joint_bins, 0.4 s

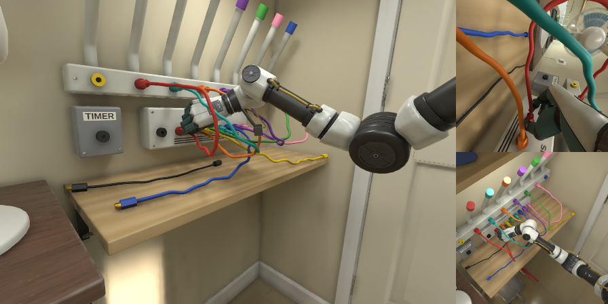R joints 40 31 85 54 -59 -96, 693 -401 902, 80 -32 -51, 34 94 -5, 8, tips 15 30 124, 15 63 125, 7 44 73, -10 41 63, -21 39 58. Torso joints 255. Base. Camera 342 156 979, 37 -91 -20, -92 -38 3

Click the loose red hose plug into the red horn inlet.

124 128 136 125 127 134 25 128 130 129 128 127 128 127 128 129 128 128 130 128 128 129 128 128 128 128
